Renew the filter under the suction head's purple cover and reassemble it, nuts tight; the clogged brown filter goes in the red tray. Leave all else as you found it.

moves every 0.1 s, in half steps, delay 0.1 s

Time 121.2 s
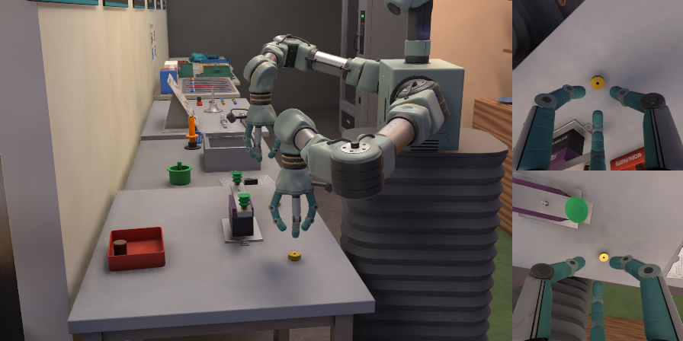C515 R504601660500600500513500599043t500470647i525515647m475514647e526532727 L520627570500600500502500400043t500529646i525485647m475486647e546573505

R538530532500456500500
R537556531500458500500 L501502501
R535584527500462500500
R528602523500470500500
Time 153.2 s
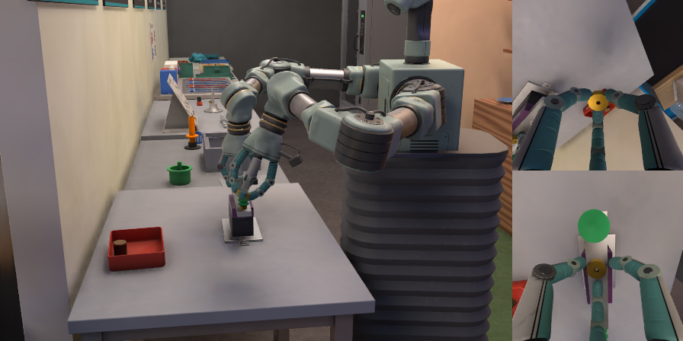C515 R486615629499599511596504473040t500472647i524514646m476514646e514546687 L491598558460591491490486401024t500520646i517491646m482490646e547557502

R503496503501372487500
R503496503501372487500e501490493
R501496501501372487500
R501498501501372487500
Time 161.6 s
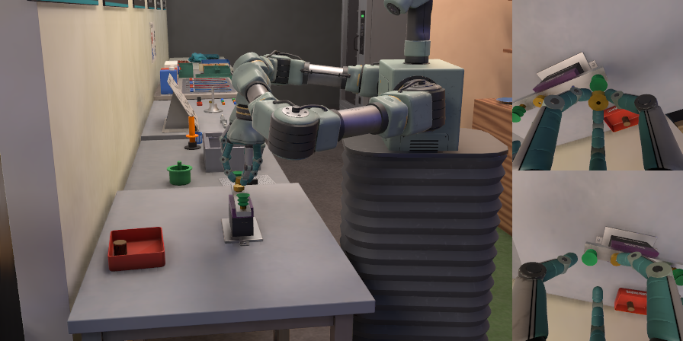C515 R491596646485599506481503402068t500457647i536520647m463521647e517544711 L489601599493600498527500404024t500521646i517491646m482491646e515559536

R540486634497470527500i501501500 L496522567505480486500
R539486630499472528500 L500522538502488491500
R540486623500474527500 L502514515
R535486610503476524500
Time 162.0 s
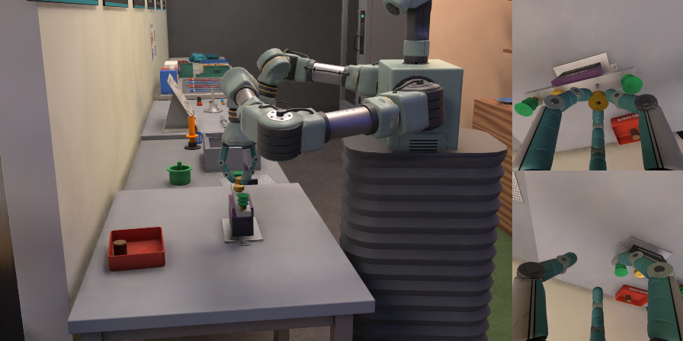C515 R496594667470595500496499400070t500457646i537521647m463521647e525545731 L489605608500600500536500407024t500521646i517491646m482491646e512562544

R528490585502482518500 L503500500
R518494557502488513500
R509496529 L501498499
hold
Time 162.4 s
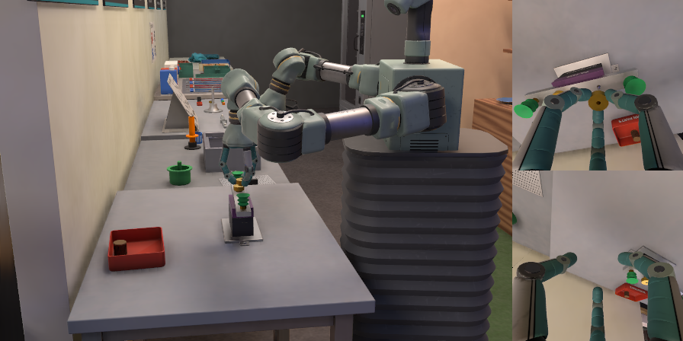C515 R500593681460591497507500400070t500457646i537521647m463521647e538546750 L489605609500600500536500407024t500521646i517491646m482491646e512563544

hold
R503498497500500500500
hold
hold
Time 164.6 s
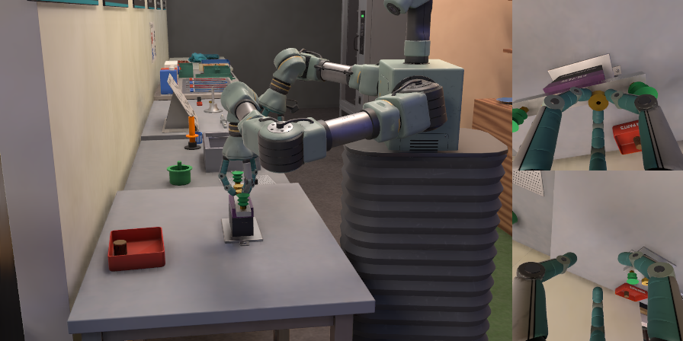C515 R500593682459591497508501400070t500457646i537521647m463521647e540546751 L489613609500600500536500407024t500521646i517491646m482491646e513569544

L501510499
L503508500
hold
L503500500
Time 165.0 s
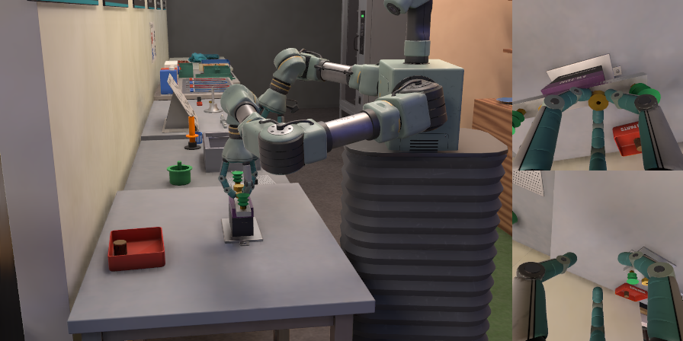C515 R500593682459591497508501400070t500457646i537521647m463521647e540546751 L489615609500600500536500407024t500521646i517491646m482491646e513570544

hold
hold
L501498499496544499500t501481491i483515489m515510492
L501496499491590498500t501480490i482516488m516511491
L501496499488622495500t501480490
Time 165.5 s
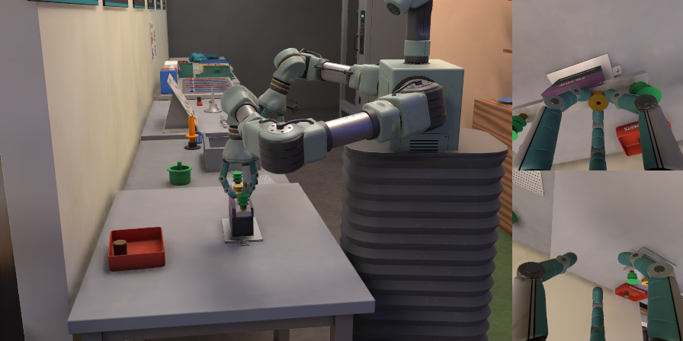C515 R500593682459591497508501400070t500457646i537521647m463521647e540546751 L489615608501600498514498401024t500520646i517491646m482490646e512567544

L501496499490628493500t501481491
R501496499 L501496499490630491500
L501496499492630490500
L501496499495630487500
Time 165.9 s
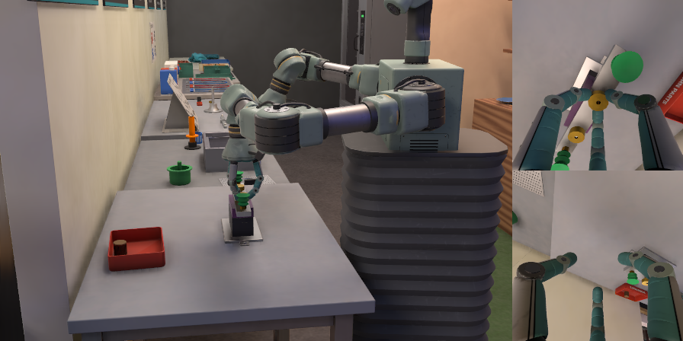C515 R500592682459591497508500400070t500457646i537521647m463521647e539546751 L489615608501600491439494421024t500520646i517491646m483490646e510558547

L501496499498630487500
L501496499501630487500
L501496499501630487500
L501496499501630487500
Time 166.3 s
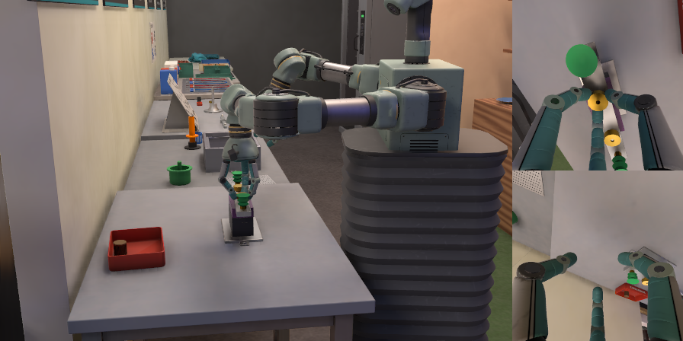C515 R500592682459591497508500400070t500457646i537521647m463521647e539546751 L489615608501599490401500488024t500520646i517491647m483490646e510551548

L501496499501630487500e499474507
L501496499501630487500
L501496499501630487500
L501496499502632486500
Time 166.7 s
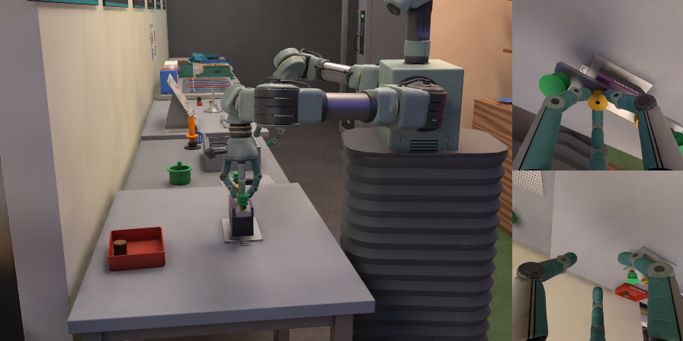C515 R500592682459591497508501400070t500457646i537521647m463521647e539546751 L489615608501599490422507562024t500520646i517491647m483490646e510546548

L503496500502632486500
L503496500501630487500
L503496500501630487500t501482491i481517486m515512491
L503496500499630486500t501484492i483515488m513511492
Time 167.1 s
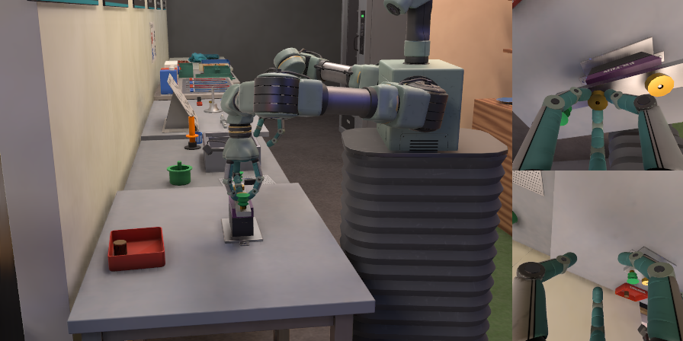C515 R500592682459591497508501400070t500457646i537521647m463521647e539546751 L488615608501599490491510599024t500520646i517491647m482490646e511541549

L503496500499630486500t501483492i482516488m514512492
L503496500501630487500t501482492i481516487m515512491
L504496498502630486500
L504496498502632486500
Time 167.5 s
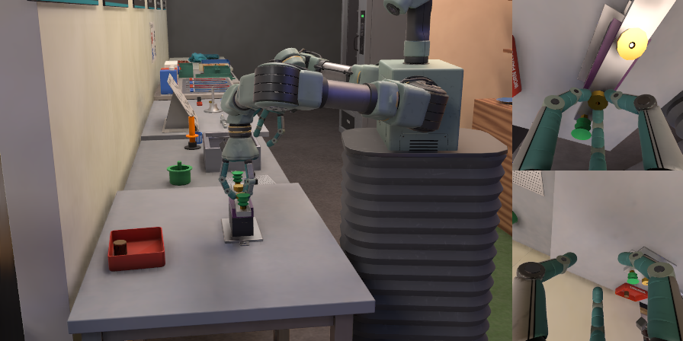C515 R500592682459591497508500400070t500457646i537521647m463521647e539546751 L488615608501600490565507575024t500520646i516490646m482490647e511537550

L504496498499632486500
L504496498499630486500
L504498498501626487500t501486494i486512492m513508493
L504498498501608487500t500495498i495505498m504503498
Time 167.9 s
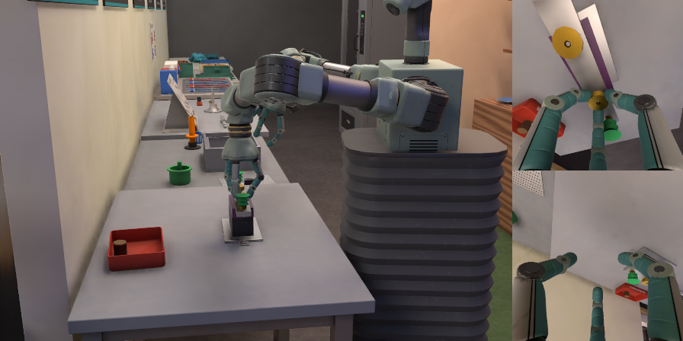C515 R500592682459591497508500400070t500457646i537521647m463521647e539546751 L488615609501599490600500506024t500520646i516490646m481491647e511533552

L503496497500580492500t500501500i501500500m499500500
L503496497500528497500t500502500i502499500m498499500
L503496497500476503500t500503500i503499500m497499500
L503496500499426507500t500504500i504499500m496498500
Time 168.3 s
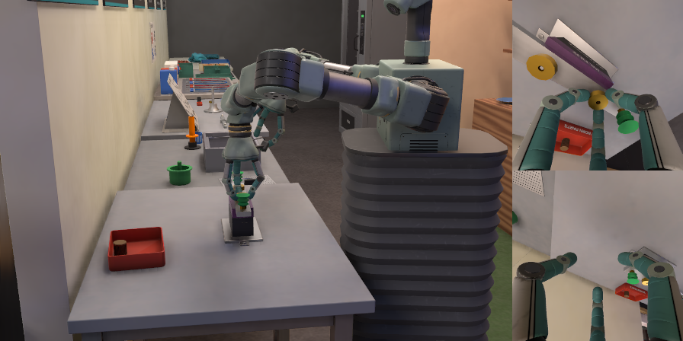C515 R500592682459591497508500400070t500457646i537521647m463521647e539546751 L488615608501599490598497479030t500523647i518488647m479490647e511532552

L503494500498392511500t500505500i507497500m496497500
L501494501498374514500i505498500e494526497
L501494501498370514500m499498500
L503496500499370513500
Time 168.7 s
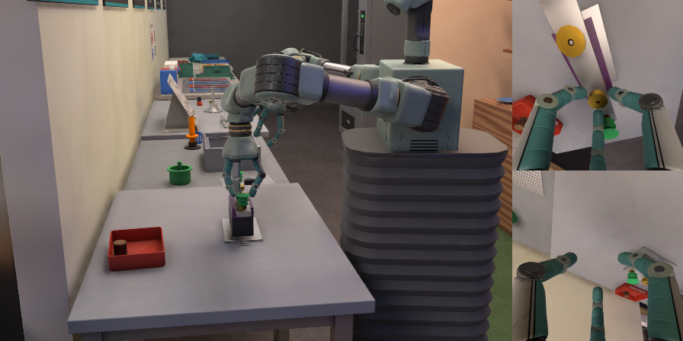C515 R500592682459591497508500400070t500457646i537521647m463521647e539546751 L488614609501599489588504547038t500527647i524486647m478486647e511535551

L503498497499368513500m498500500
L504498496498368514500m497500500
L503496497498368514500
L503498500498368514500
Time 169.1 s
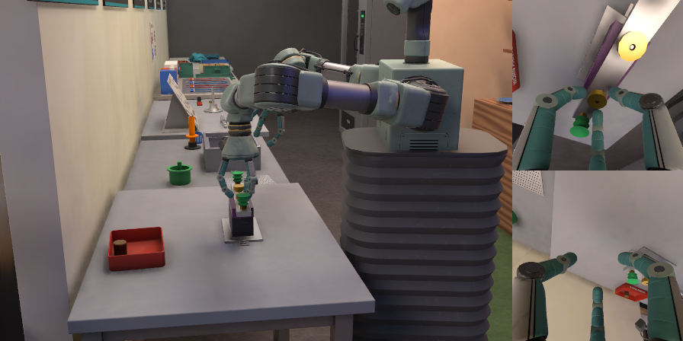C515 R500592682459591497508501400070t500457646i537521647m463521647e539546751 L489614609501599489527510596040t500528647i524486647m476486647e511539550

L503498500499368516500
L503498500499368516500
L501498499498368514500
L501498499499368513500
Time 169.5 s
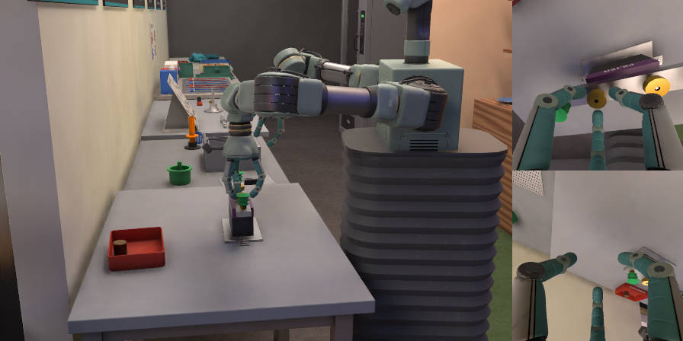C515 R500592682459591497508500400070t500457646i537521647m463521647e539546751 L489614609501599489448510585040t500528647i524486647m476486647e510543549

L501498499498368514500
L503496500498368514500
L504498498498368514500
L506500497499368513500i502496501
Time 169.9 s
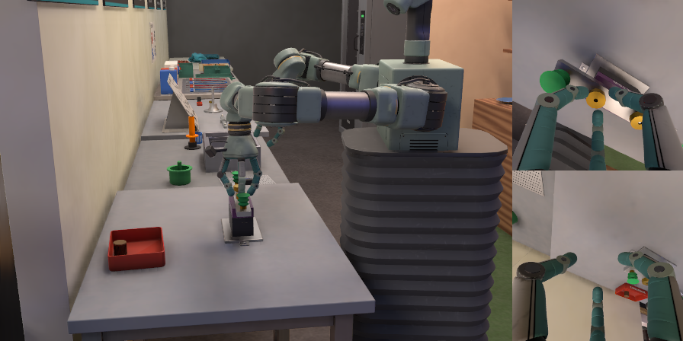C515 R500593682459591497508500400070t500457646i537521647m463521647e539546751 L488614609501599489402504521039t500528647i523488646m475486647e510548549

L503498497499368516500
L501498499498368514500
L503498500498368514500
L503498500499368513500
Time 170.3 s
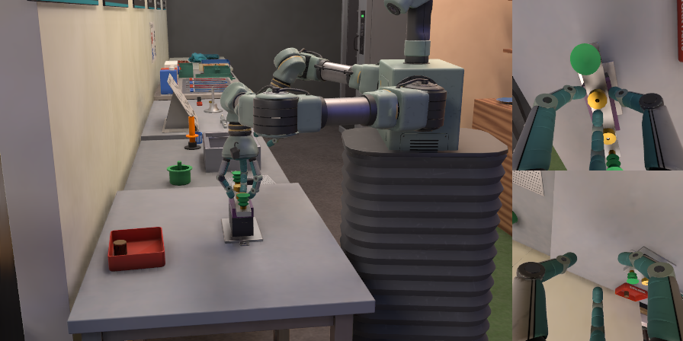C515 R500592682459591497508501400070t500457646i537521647m463521647e539546751 L488614608501599489412496452040t500528647i524486647m475486647e510552548

L503498500499370513500e500544503
L501498499498370514500
L503500500498368514500
L501502499498368514500
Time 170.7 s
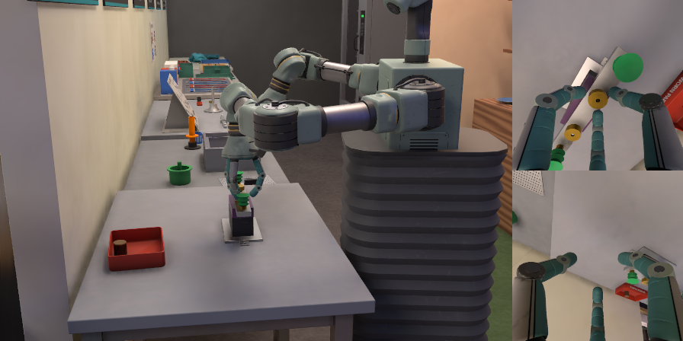C515 R500592682459591497508501400070t500457646i537521647m463521647e539546751 L488614609501599490484490402040t500528647i524486647m475486647e510561548

L504502498499368513500t500496500i496502500m504502500
L503502497498368514500t500495500i495503500
L503500497498376514500t500495500m504502500
L503500497499414510500t500495500i495503500m504502500
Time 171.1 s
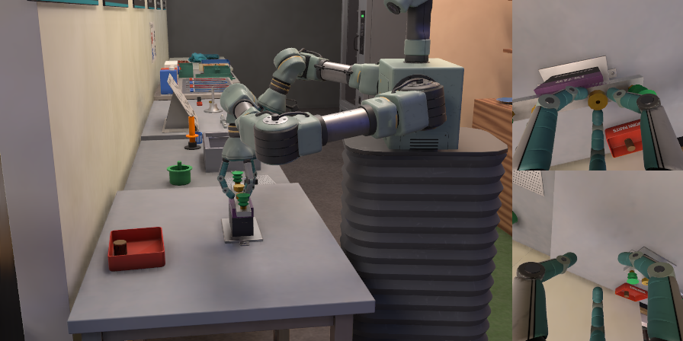C515 R500592682459591497508500400070t500457646i537521647m463521647e539546751 L489615608501599490552490415033t500524647i521488647m478488647e510566549

L503498500500456506500t500495500i495503500m504502500
L503498500t500495500i495503500m504502500
Lt500499499i498501499m501501499
Lt500492496i490506494m509505495
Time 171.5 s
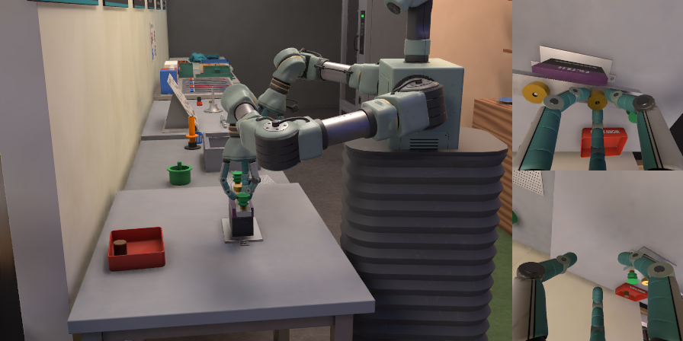C515 R500592682459591497508501400070t500457646i537521647m463521647e539546751 L489615608501599490574492434027t500520647i519490648m481489647e511569549

L501498499500508500500t500486493i482510489m517510490
L501498499500546494500t500482491i477513486m521512487
L503496500501588490500m520511489
L503496500501616487500i479513488
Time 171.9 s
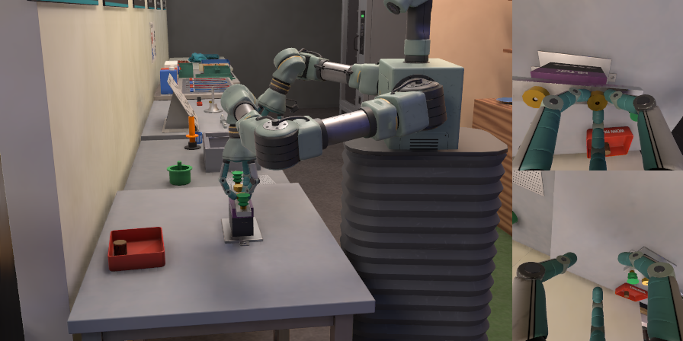C515 R500592682459591497508500400070t500457646i537521647m463521647e539546751 L489615608501599490563491423024t500519646i517490646m482491645e511568549

L503496500501626487500
L503496500502628486500m521509489
L503496500502630486500t500486494i483512490m518507492
L503496500502630486500t500488495i486510492m515505494
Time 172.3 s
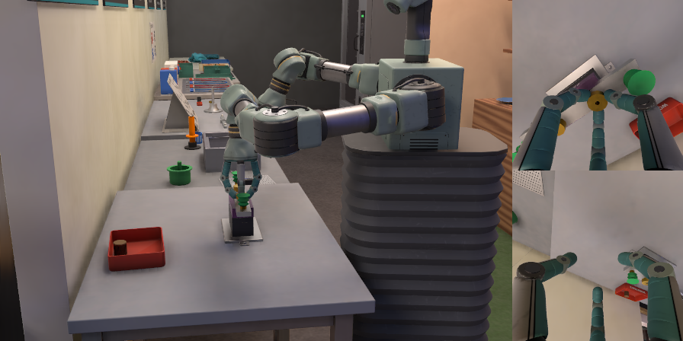C515 R500592682459591497508501400070t500457646i537521647m463521647e539546751 L488615608501599490482490402024t500519646i517489646m482491645e510560548

L503496500502630486500e497474503
L503496500501630487500
L503496500501630487500t500487494i484511490m516506493
L504496498501630487500t500488494i485511491m514505494
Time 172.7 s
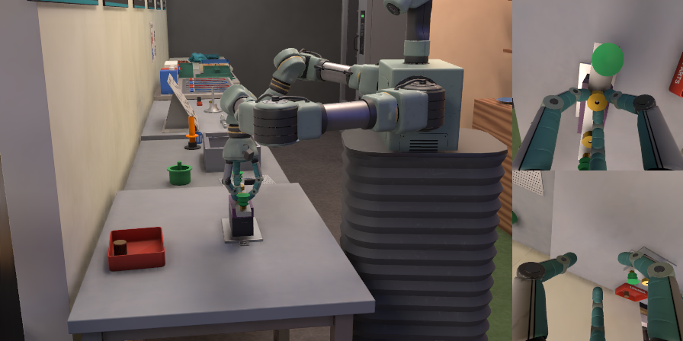C515 R500593682459591497508501400070t500457646i537521647m463521647e539546751 L488615608501599490417495445024t500519646i517490647m482491645e510555547

L504496498501630484500t500487494i484511490m515506493
L504496498501630484500
L504498498499630486500t500486494i482513489m518507492
L504498498501630487500t500484493i479514487m519508491
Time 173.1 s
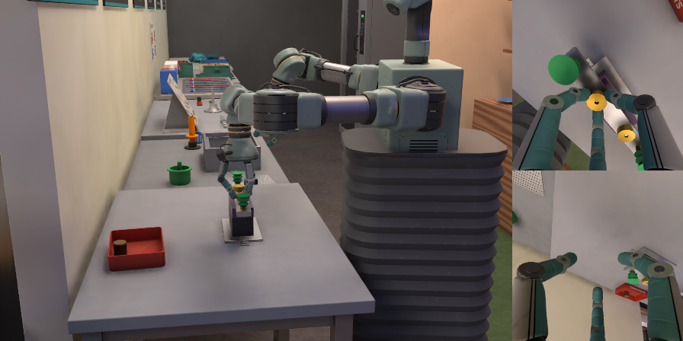C515 R500592682459591497508500400070t500457646i537521647m463521647e539546751 L488615608501599490402503521024t500519646i518490647m482490645e510549548

L504498498501630487500t500484492i478514486m520509490
L503498497501630484500
L503496497499630486500
L503496497499630486500
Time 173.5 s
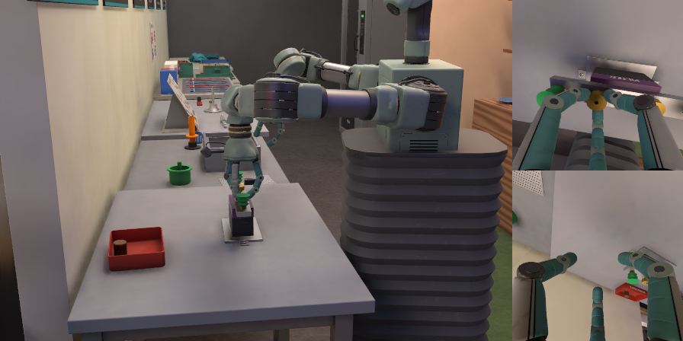C515 R500592682459591497508500400070t500457646i537521647m463521647e539546751 L488615609501599490448509585023t500518645i518489647m482490646e510544549

L504496496501630487500
L504498496501630487500
L501498496501630487500t500485493i478516486m521509489
L501498496499630486500
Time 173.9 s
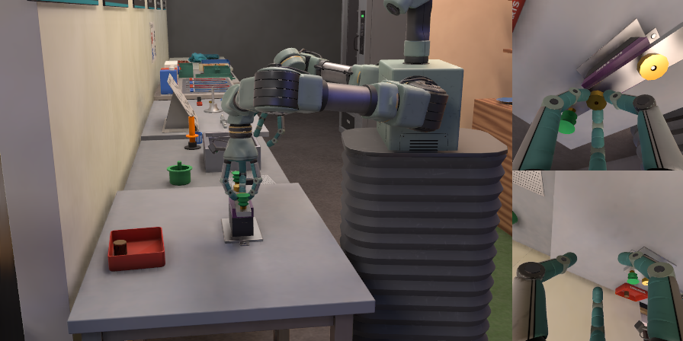C515 R500592682459591497508500400070t500457646i537521647m463521647e539546751 L489615609501600490525509596023t500518645i517489647m482490646e511539550

L501498496499630486500
L501498496501630487500
L500498497501630487500
L500498497501630487500
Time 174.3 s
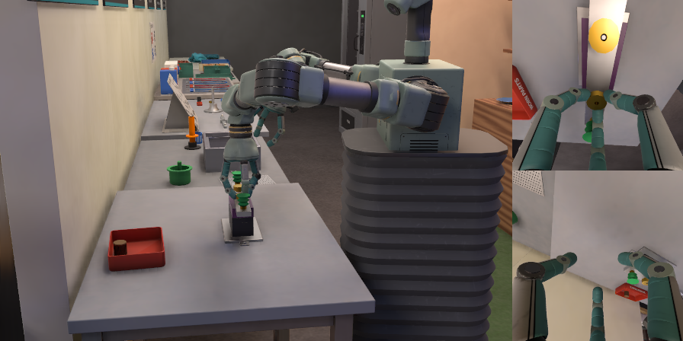C515 R500592682459591497508500400070t500457646i537521647m463521647e539546751 L489615608501600490587504550023t500518646i517490647m482490647e511535551

L500498497501626487500t500488495i484512490m517506491
L501498499499608489500t500496499i494504498m506502498
L501498499500580492500t500500499i501499501m500499500
L500496500500528497500t500501499i502499500m498499500
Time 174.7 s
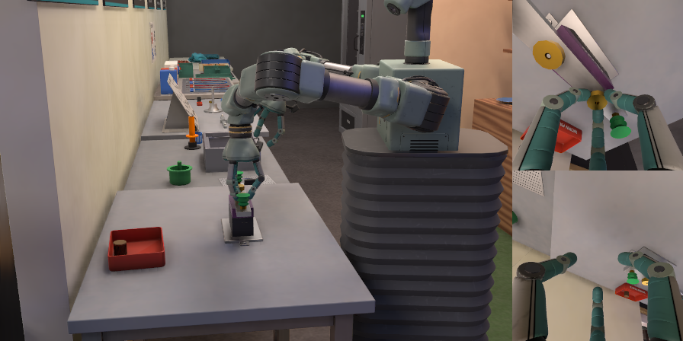C515 R500592682459591497508500400070t500457646i537521647m463521647e539546751 L489615608501599490599497485026t500520646i518489647m481490647e511532552

L500496500500476503500t500502499i503499500m498498499
L501494501499426507500t500503500i504498500m497498500
L501494501498392511500t500506500i505497500m496497500
L503494500498374514500t500507500e496524496
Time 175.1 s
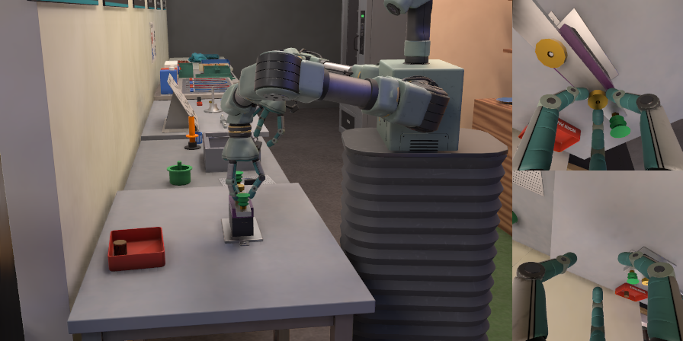C515 R500592682459591497508501400070t500457646i537521647m463521647e539546751 L488615608501599490599500517034t500524646i522487647m478488647e511533552

L503494500498370514500t500504501m498498500
L503496500499370513500
L504498498499368513500m496500501
L504498496498368514500t500499500
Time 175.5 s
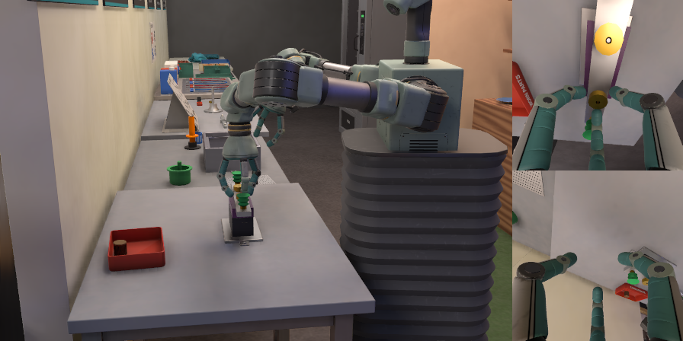C515 R500593682459591497508500400070t500457646i537521647m463521647e539546751 L488614609501599489557508582040t500529647i524486647m477486647e511537551

L503496497498368514500m499500500
L503498500498368514500
L503498500499368516500
L503498500499368516500
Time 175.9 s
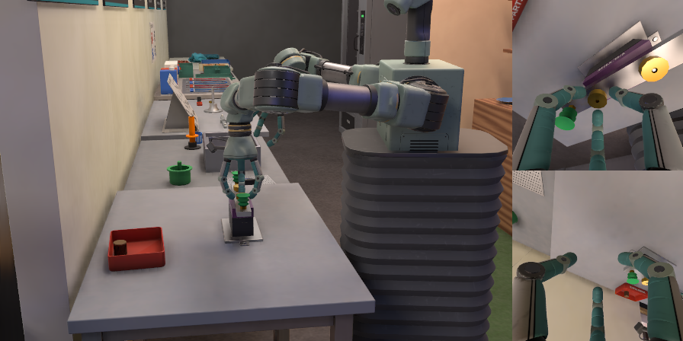C515 R500592682459591497508501400070t500457646i537521647m463521647e539546751 L488614609501599489479511597040t500528647i524486647m476486647e510541550

L503498500498368514500
L501498499499368513500
L501498499499368513500
L501498499498368514500
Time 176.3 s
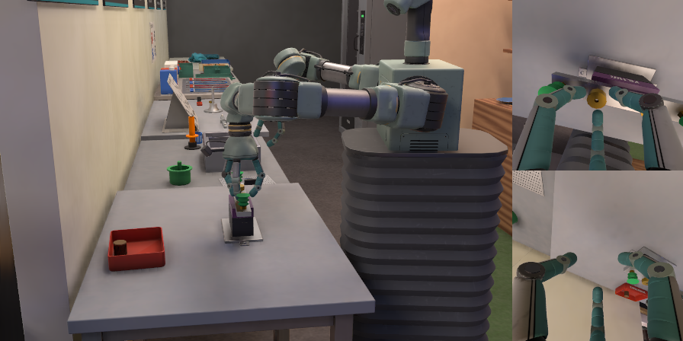C515 R500592682459591497508500400070t500457646i537521647m463521647e539546751 L488614609501599490415506552039t500528647i524488646m476486647e510545549

L504498498498368514500
L506498497498368514500
L504498498498368514500e497542500
L501498499499368513500
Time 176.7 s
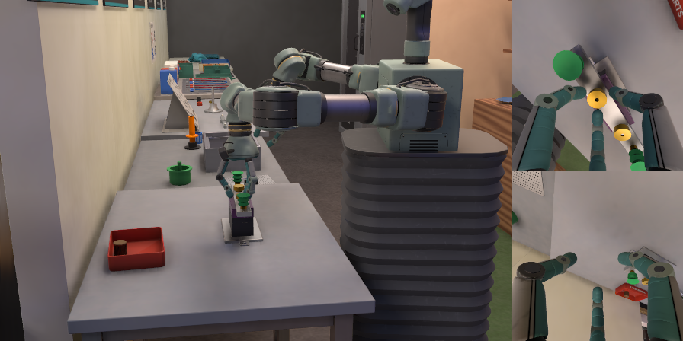C515 R500592682459591497508501400070t500457646i537521647m463521647e539546751 L489614609501599489403498474040t500528647i524486647m476486647e510551548

L501500499499368513500
L501500499498368514500
L503498500498368514500
L503498500498370514500
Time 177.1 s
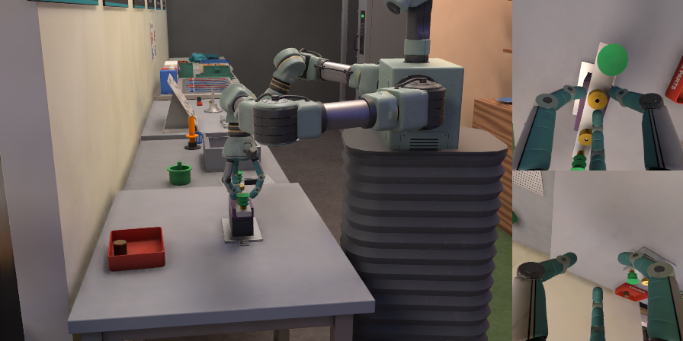C515 R500592682459591497508501400070t500457646i537521647m463521647e539546751 L488614608502599490444492417040t500528647i524486647m476486647e510556548

L503500500498370514500
L503502497498368514500
L503502497498368514500t500495500i496502500m504502500
L503500497498368514500i495503500
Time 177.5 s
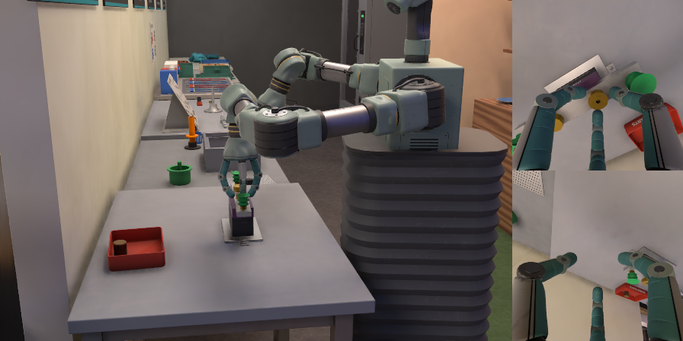C515 R500592682459591497508500400070t500457646i537521647m463521647e539546751 L488615608501599490531490406038t500527647i524486647m477486647e510564548

L503500500499376513500t500494500m504502500
L503500500499414510500t500494500i495503500m504503500
L503500500500456506500t500494500i495503500m504503500
Lt500500499i498501500m504503500
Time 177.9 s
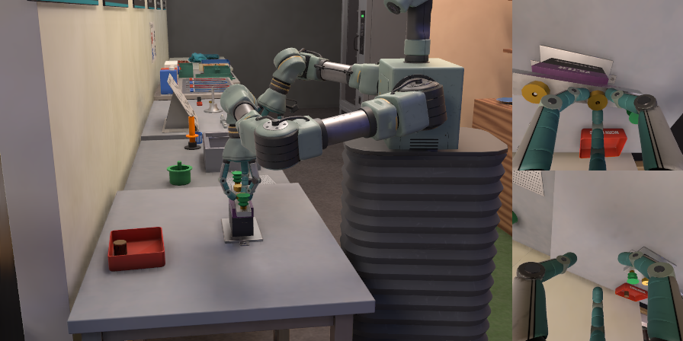C515 R500592682459591497508501400070t500457646i537521647m463521647e539546751 L489615608501599490578493438027t500521647i519489647m481489647e511569549

L501498499t500495498i495503498m504502498
Lt500489495i487507493m512507493
Lt500485494i483509491m516509491
Lm515509492
L501496499500524497500i484508492
L501496499501568493500
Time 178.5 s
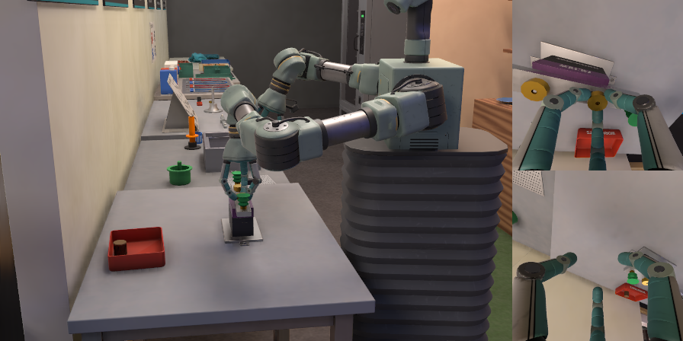C515 R500592682459591497508500400070t500457646i537521647m463521647e539546751 L489615608501599490579493439024t500519647i518490646m482490646e511569549

L501496499501606490500
L501496499501626487500
L501496499501630487500t500485493i482509490m517510491
L500496500502632486500t500484492i480511489m519511489
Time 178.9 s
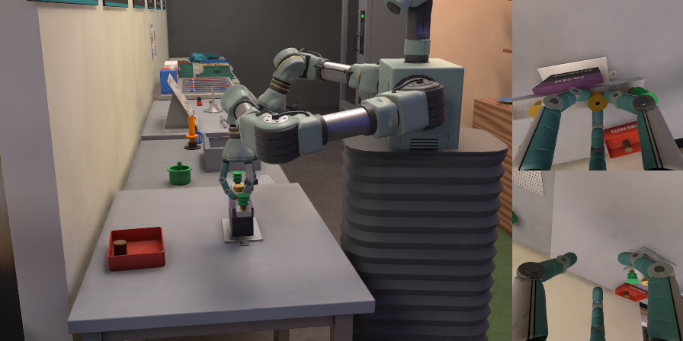C515 R500592682459591497508501400070t500457646i537521647m463521647e539546751 L489615608501599489528490404024t500519647i517490646m482490646e510563548

L501496501502632486500t500487495i485509492m515509493
L501496501502632486500t500487494
L503496500502632486500i484508492m514508493
L503496500502632486500e497474503
